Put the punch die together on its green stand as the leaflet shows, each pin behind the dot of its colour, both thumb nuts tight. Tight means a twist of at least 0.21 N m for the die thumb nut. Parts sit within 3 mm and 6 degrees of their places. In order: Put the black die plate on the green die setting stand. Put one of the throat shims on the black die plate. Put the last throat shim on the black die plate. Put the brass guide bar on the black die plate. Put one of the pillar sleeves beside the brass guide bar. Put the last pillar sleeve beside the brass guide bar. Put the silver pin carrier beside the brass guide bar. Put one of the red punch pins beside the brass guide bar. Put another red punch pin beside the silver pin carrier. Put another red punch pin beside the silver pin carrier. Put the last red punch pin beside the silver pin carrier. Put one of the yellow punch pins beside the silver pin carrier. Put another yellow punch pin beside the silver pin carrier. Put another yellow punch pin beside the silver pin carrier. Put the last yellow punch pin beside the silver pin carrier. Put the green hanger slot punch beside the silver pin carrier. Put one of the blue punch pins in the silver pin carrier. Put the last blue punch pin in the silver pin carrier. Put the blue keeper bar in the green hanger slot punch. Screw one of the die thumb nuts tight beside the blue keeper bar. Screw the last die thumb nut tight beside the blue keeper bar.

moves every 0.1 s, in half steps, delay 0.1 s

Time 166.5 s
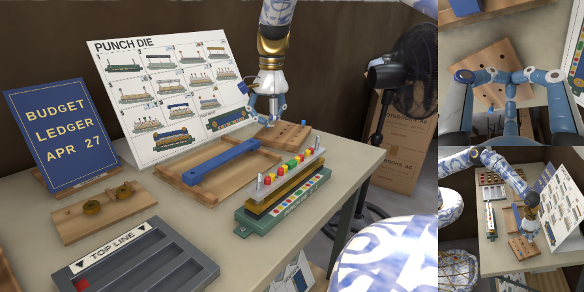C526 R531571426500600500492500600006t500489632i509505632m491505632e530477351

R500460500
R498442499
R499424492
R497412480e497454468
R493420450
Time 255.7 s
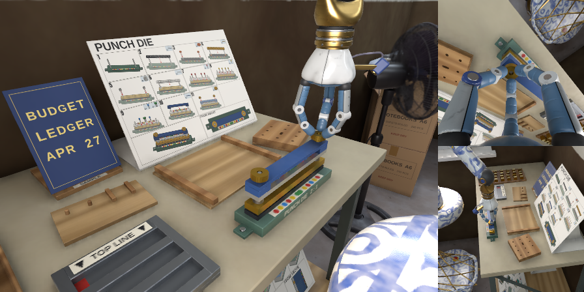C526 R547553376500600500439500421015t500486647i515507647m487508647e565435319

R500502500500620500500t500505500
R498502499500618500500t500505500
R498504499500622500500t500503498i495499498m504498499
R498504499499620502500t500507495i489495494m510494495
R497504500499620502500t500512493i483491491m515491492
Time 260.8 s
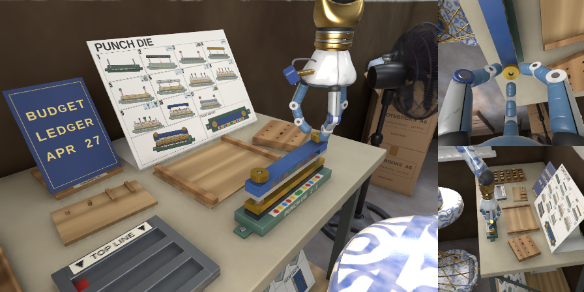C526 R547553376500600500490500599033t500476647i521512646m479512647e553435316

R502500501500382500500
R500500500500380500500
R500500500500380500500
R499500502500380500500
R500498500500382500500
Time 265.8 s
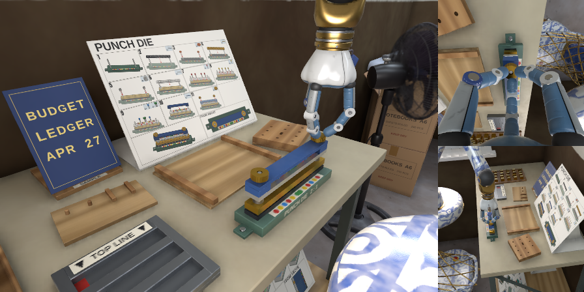C526 R547553376499600500517500401013t500487646i513508646m489509646e531442313

hold
hold
hold
R500500500500500500500
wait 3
R502502501500496500500t500511494i487492492m514490491
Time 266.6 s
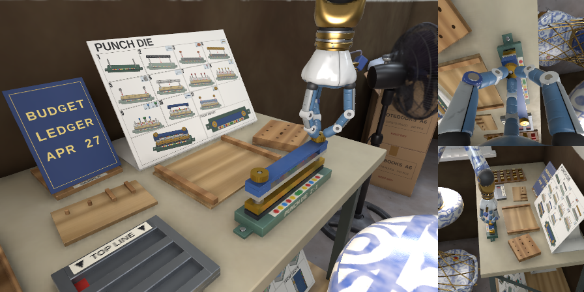C526 R547553376499600500504500400013t500486646i513508646m489509646e529443312

R502502501500488500500t500504497i494496496m506494495
R502502501500466500500t500494500i503501500m496500499
R502502501500440500500t500490501i508504501m491503500
R502502501501412498500t500489502i509505502m491505501
R500500500500392500500t500493501i506504501m491505501
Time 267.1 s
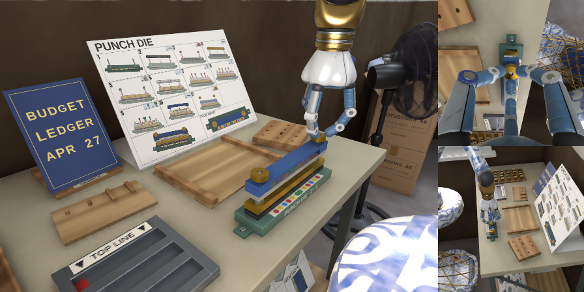C526 R547553376499600500537500407023t500480646i517510646m483509646e532442313

R500500500500384500500t500498500m497502500
R500498500502380501500i501500500
R500498500502380501500m501500500
R500498500500380500500
R500500500500380500500
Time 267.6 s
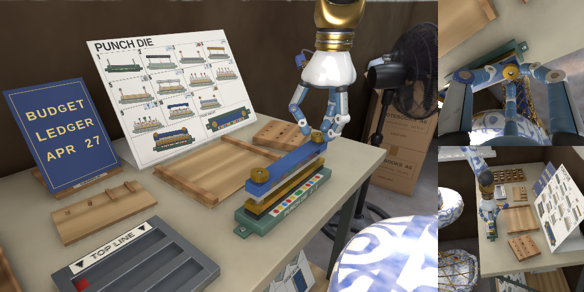C526 R547553376500600500599500490033t500476647i521512647m479512646e542438314

R500500500499380502500
R500500500499382502500
R499500502500380500500
R500498500502380501500
R501498498500382500500
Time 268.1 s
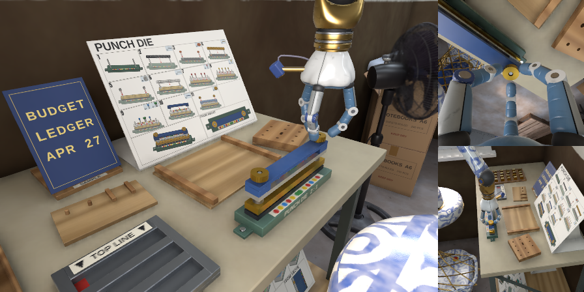C526 R547554376500600500553500585033t500476647i521512647m479512646e550436316

R500500500500380500500
R499500502500380500500
R500500500499380502500
R500500500500382500500
R500500500500380500500
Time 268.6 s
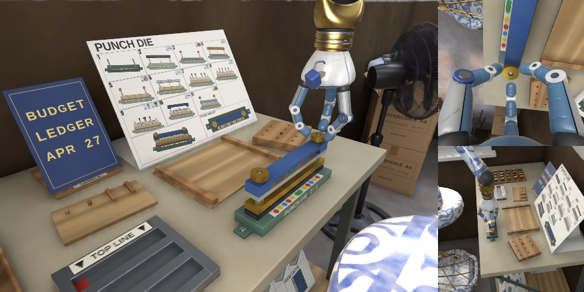C526 R547554376500600500447500585033t500476647i521512647m479512646e556435317

R500500500500382500500
R502500501500382500500
R500498500500380500500
R500498500500380500500
R500500500500380500500
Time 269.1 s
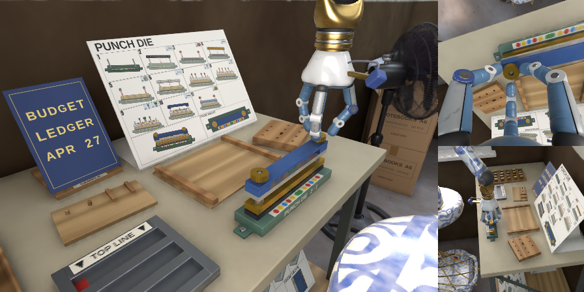C526 R547553376500600500400500491033t500476647i521512647m479512646e561435318

R500500500500378500500
R500500500500384500500
R500500500500402500500
R500500500500426500500
R500500500500460500500
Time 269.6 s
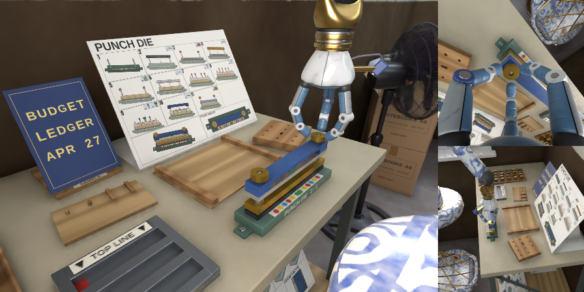C526 R547554376500600500455500411033t500476647i521512647m479512646e565435320

hold
hold
R500500500500504500500t500503500i497499500m502499500
R500498500500510500500t500505500i496498500m504498500
R500498500500532500500t500505500i495497500
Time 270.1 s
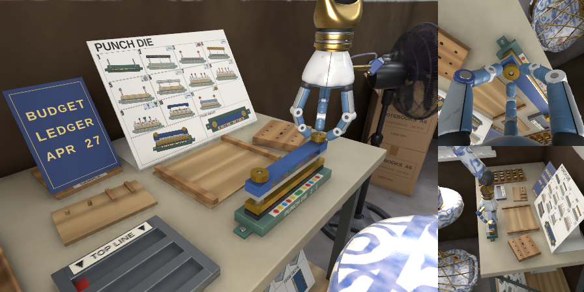C526 R547554376500600500463500407030t500477647i520512647m480512646e566435320

R500500500500556500500t500505500i496497500m504498500
R500500500500582500500t500505500i495497500m504497500
R500500500500602500500t500505500i495497500
R498500499500610500500t500500499i499500500m504497500
R498502499500612500500t500499500m504498500
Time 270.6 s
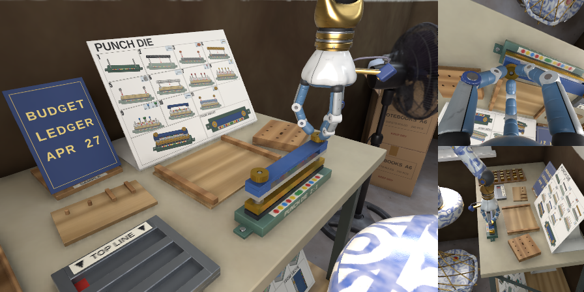C526 R547553376500600500413500451017t500485647i515507647m485509646e563435319

R499502502500614500500t500498500m504498500
R500502500500614500500m505497500
R502502501500614500500m504496500
R503502500498614499500m504495500
R502504497498614499500m504494499
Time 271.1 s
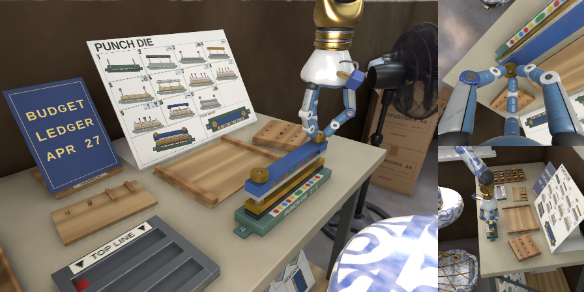C526 R547553377499600501415499552016t500483647i514508647m490509647e559435318

R502504497498612499500t500504498i495497497m505493496
R501504496499612502500t500513494i484490491m515487489
R501504496499612502500t500520489i475485482m524481479
R501504496498600499500t500522487i473484480m527479476e474504498
R496504495498584499500t500514491i484491488m525479477
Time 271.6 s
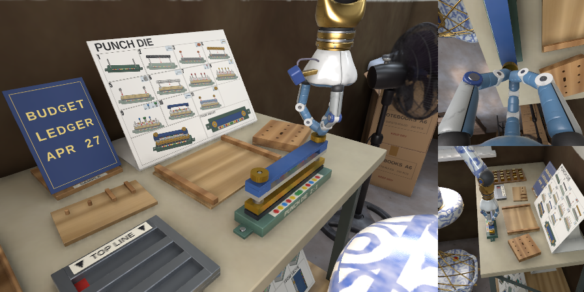C526 R548553377499600501501499600000t500492642i502502640m495510646e555435317

R495502494499570502500t500513492i486491489m523479479
R496502492499560502500i486491489
R495500494497554500500
R495500494497552500500
R495500496499552502500
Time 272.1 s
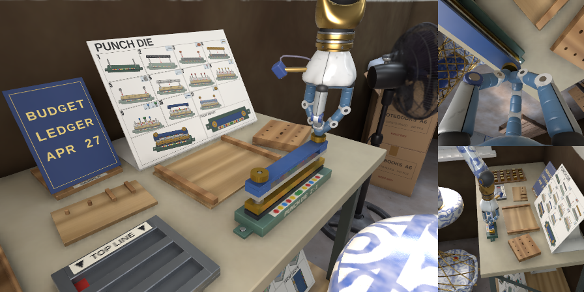C526 R548554377500600500558500581000t500492642i502502640m499513645e550436316

R496500495500554500500t500511493i489493491m516478483
R496500495500554500500t500504497i496498497m508482490
R496500495499552502500t500498500i503503502m500486496
R496500495497552500500t500493504i509506507m492490503
R496500495498554499500t500496504i507505507m494489503
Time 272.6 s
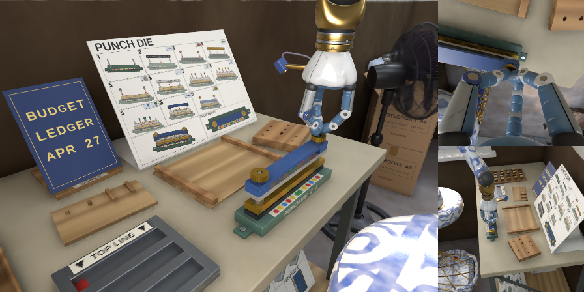C526 R548554377499600500590500544003t500490643i503501640m502514644e547436316

R496500495500554500500
R496502495499552502500t500500502i500501502m497488501
R495504496497552500500t500501501i498500501
R495504496498554499500t500503501i497500501
R495506496500552500500t500503501i497499501
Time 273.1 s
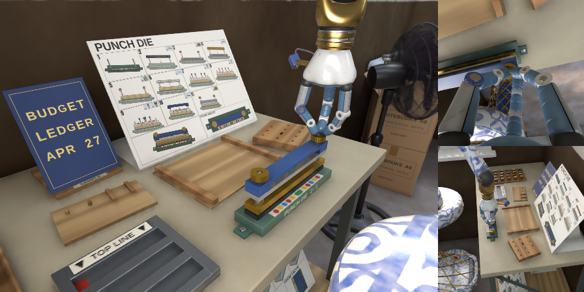C526 R548553377500600500600500495007t500489646i508504646m499514647e544437315

R495506496499552502500t500504500i496498500
R495506496497552500500t500505500i496498500
R495508496498554499500t500503499i496498498m502486497
R494508498500554500500t500512493i485491490m513480488
R494508498499554502500t500520487i475485480m523474478
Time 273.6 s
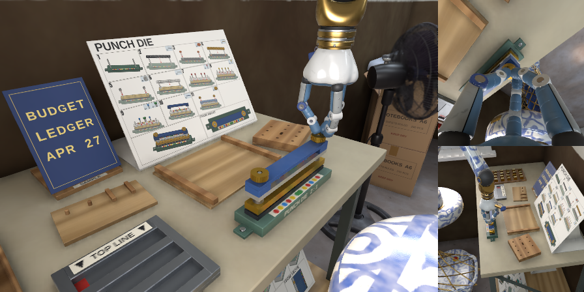C526 R548553377500600501585500448004t500492647i506504647m498514648e540438314

R496506499497552500500t500523485i471484476m526472473
R494506501498552499500i473484477
R496506502500554500500m522472475
R496504502500554500500t500520487i474485478m520473477
R498504503500554500500t500521486i473485477m520472476
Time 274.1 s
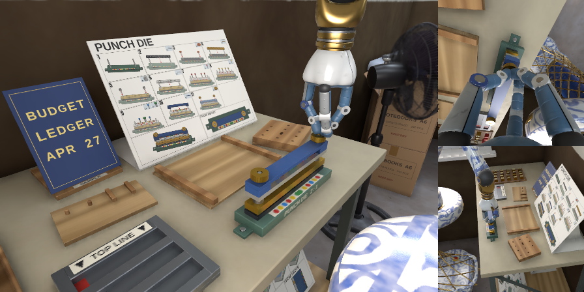C526 R547553376500600500550500413001t500494645i505502646m505513645e536440313

R498506503500552500500
R499506502500552500500
R499504502500554500500
R499506502500554500500
R500506503498554499500e457528501
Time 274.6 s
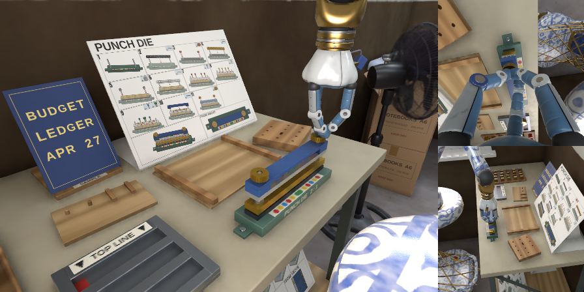C526 R547553376499600500502500400001t500494646i505502646m506513645e530442312

R500506503498554499500e440540500
R499506502498550499500e440544500
R502506501500530500500
Rm519474477
hold
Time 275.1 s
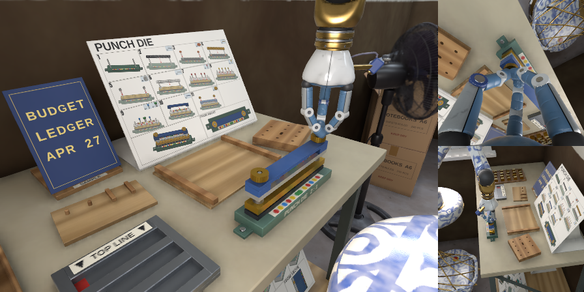C526 R547553376499600501464500407001t500494646i505501646m505512645e519450311

hold
R500500500500500500500
hold
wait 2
R500504500498496499500t500520487i474487479m520478478
R501504498498488499500t500509493i487495489m509485488e489512504
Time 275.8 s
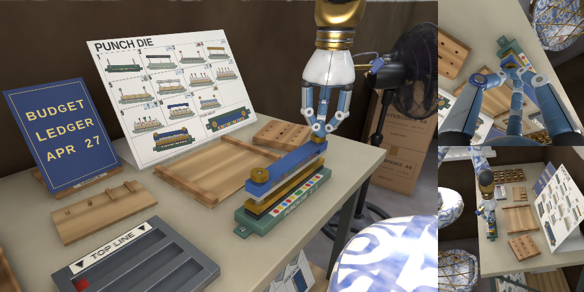C526 R547553376499600501464500407001t500493646i505501645m505512645e519450311

R501504498500466500500t500491499i506506499m489497498e490510503
R502506501500442500500t500482500i516512501m477504501
R502504501500416500500t500483502i516513503m477505503
R500502500500396500500t500485503m483506503
R498502499500386500500t500495501i508506502m486503503e556464505
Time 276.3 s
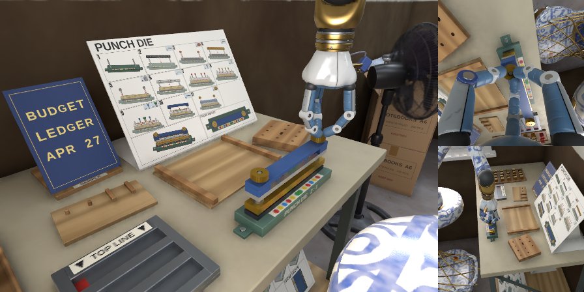C526 R547553376500600500504500400020t500479645i514508645m491513644e521449312

R498500499500384500500t500500501i503501501m486502504
R500498500502384501500t500502500i501500500m493498502
R500498500500388503500i499499500m499498500
R499498502500406500500i499499500m503498500
R499500502500426500500m503499499
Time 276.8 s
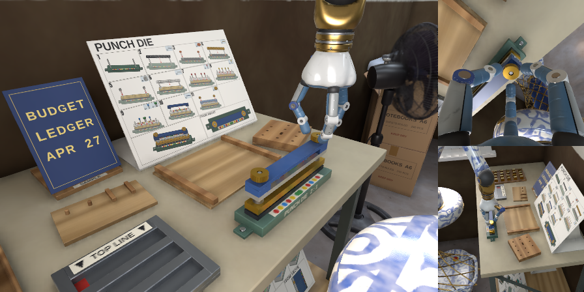C526 R547554376499600500589501453036t500475647i522513647m476513647e535441313

R500500500500458500500
hold
hold
hold
Rt500505500i495497500m504498500
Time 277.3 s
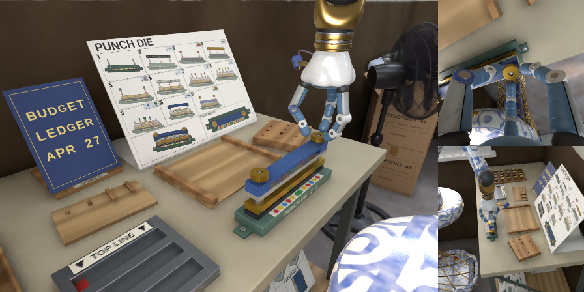C526 R547554376500600500599500487033t500476647i521512647m479512646e538439314

hold
Rt500505500i495497500
Rt500505500i495497500m504498500
Rt500505500i495497500m504498500
Rt500505500i499499499m504498500
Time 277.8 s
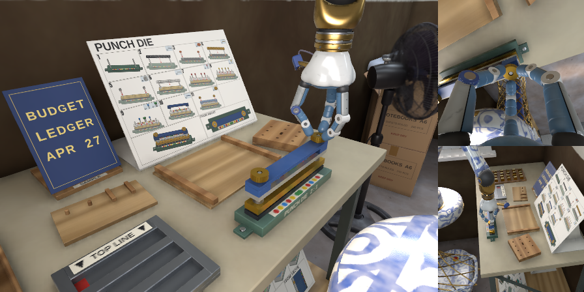C526 R547554376500600500599500486021t500482647i516509647m484510646e538439314

Rt500499500i500500499m504498500
Rt500501500i497498499m500499500
Rt500507497i490494496m507496496
hold
R500502500500512500500t500507497
R498502499500532500500i491495495m508496496
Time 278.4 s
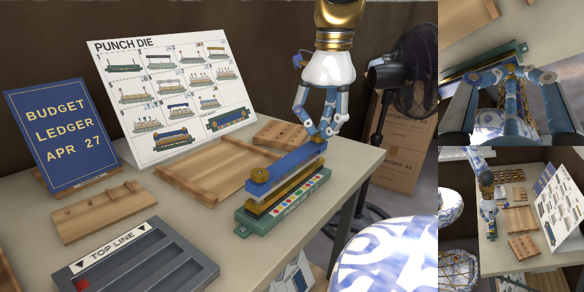C526 R547553376500600500599500485013t500487646i513507646m487508646e538439314

R498502499500548500500t500506497i489494495m509495496
R500502500500554500500t500507497i488494494m509494495
R500502500500554500500t500508496i487494493m510493494
R499502502500556500500i485494492m511492493
R499502502500556500500t500509495m512491492
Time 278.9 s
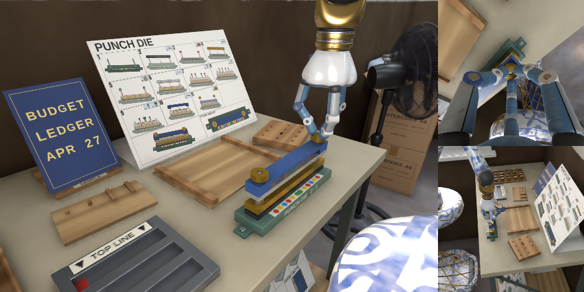C526 R547553376500600500583500445013t500487646i514505646m488509646e534441313

R499502502500556500500t500510495i483493491m513490492
R499502502500554500500t500511494i482492490m514490491
R499502502500554500500t500512494i481492489m515489490
R499502502500556500500t500513493i480491488m516488489
R500502500500556500500
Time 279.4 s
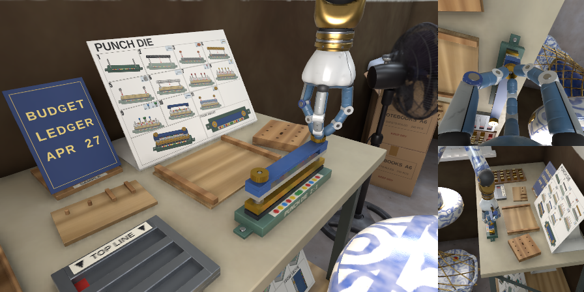C526 R547553376500600500547500412013t500487646i514505646m488510646e529444312

R500502500500554500500t500514492i478490487m518487488
R500502500500554500500t500515492i477490486m519487487
R502502501500556500500t500516491i476489485m520486486
R502502501500556500500t500517490i475489484m520485485
R502502501500548500500i474489483m521484484
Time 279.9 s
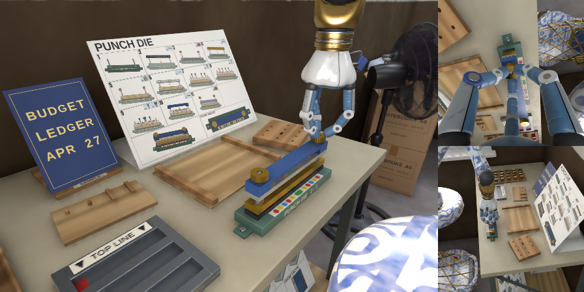C526 R547553376500600500499500400013t500487646i515504647m489510646e523447312

R502502501500534500500t500518489i473489482m522483483
R502502501500524500500t500519488i471489481
R502502501500522500500t500520488i470489480m522480482
R503502500500520500500i469489479m523479480e483514502
R503502500500520500500t500521487
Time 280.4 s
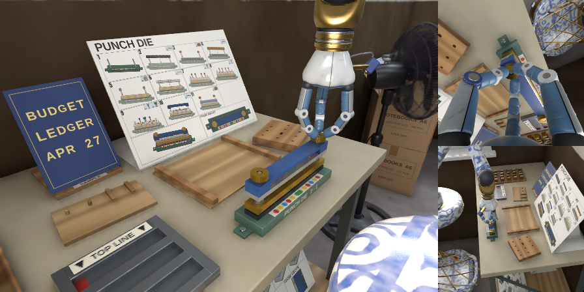C526 R547553376500600500473500404014t500487646i516502646m491514646e519450312

R503502500500516500500e482516501
hold
hold
R500500500500500500500
hold
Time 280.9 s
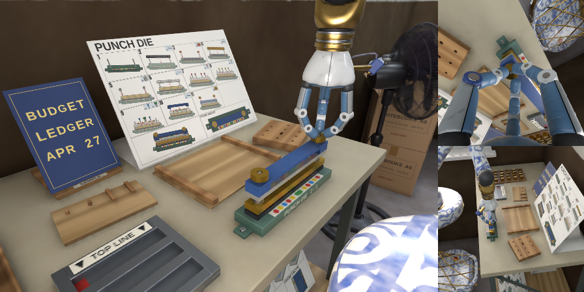C526 R547553376499600500466500406015t500487646i516501646m491514646e516452312

hold
hold
R500500500500498500500i469489479m523479480
R500502500500492500500t500516491i474492484m519482485
R500502500500470500500t500503497i489500494m505490495
R500502500500444500500t500491500i503508500m492498500
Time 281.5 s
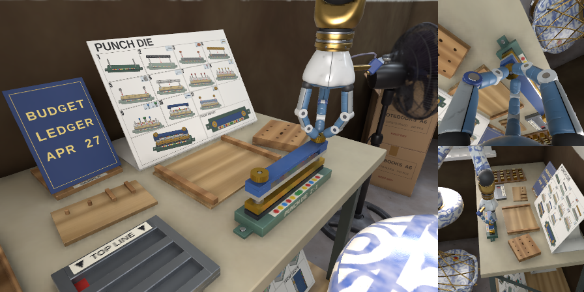C526 R547553376500600500471500404014t500487646i515502646m491514646e516452311

R499502502500416500500t500489501i508508501m489499501
R499500502500396500500t500488502i509510501m489502501
R500500500500390500500t500495501i507509501m493501501
R500498500500386500500i502504500m498500500
R500498500502386501500i499500500
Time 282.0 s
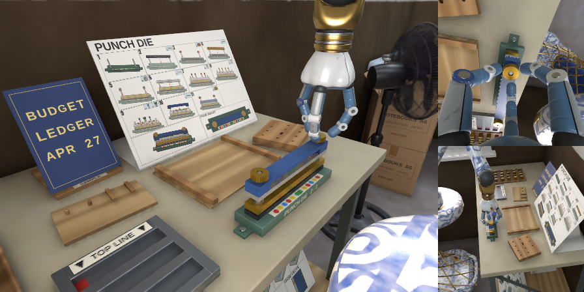C526 R547554376500600500554500416035t500475647i522513646m479513646e526445312

R502498501500390503500
R500500500499406502500
R500500500500428500500
R500498500500458500500
hold
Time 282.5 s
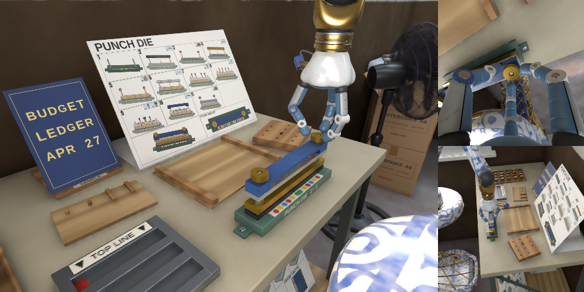C526 R547554376500600500599500484033t500475647i521512646m479512646e536440314

hold
hold
Rt500505500i496498500m504498500
hold
Rt500505500i496498500m504498500
Rt500505500i496498500m504498500
